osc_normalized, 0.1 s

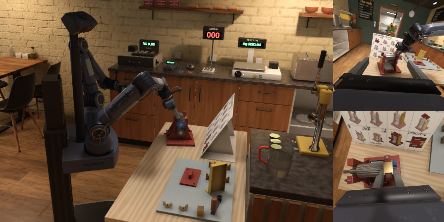R 533 -59 171, 48 -12 -87, -24 -97 0, 27. L 327 204 266, 82 -57 -7, -56 -82 11, 110. Base. Camera -22 -1740 886, 26 90 -36, 96 -27 3

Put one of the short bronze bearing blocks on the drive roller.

[0.000, -0.001, -0.012, 0.000, 0.000, 0.000, 1.00, 0.000, 0.000, 0.000, 0.000, 0.000, 0.000, -1.00, 0.000, 0.000, 0.000]
